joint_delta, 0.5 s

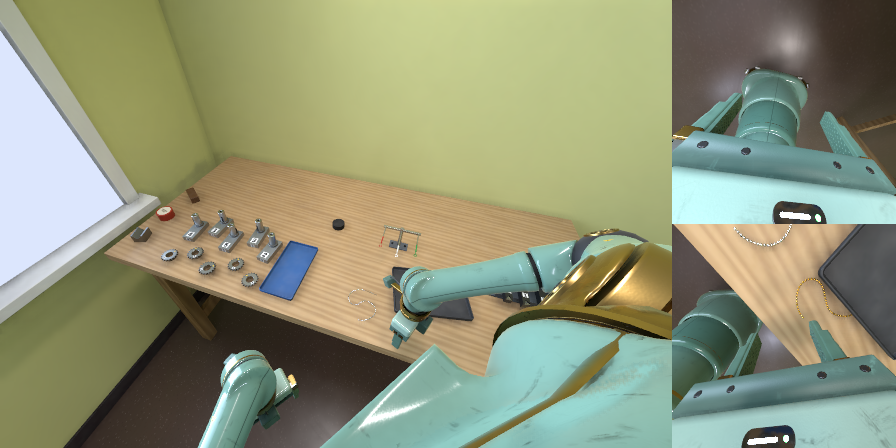R joints 2 68 -50 110 64 -69 51, 233 -373 59, 0 0 -100, 21 -98 0, 68. L joints 10 -3 -49 85 42 -113 86, 285 -10 45, 0 0 -100, 0 -100 0, 110. Torso joints 513. Head -36 43. Camera 90 -48 736, 60 -43 -68, -58 -81 0

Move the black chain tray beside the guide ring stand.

R497577480398569659041463 L500500500500500501500500
